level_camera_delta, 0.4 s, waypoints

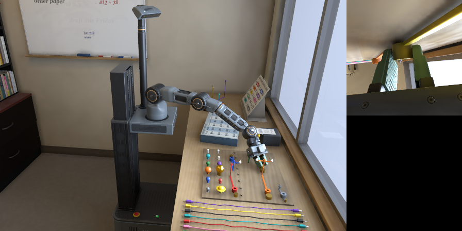R 497 859 1294, 28 70 -66, 92 0 40, 25. Base. Camera 896, 0 40 92, 100 -1 0

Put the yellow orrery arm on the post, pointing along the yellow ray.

R499460528500500500475
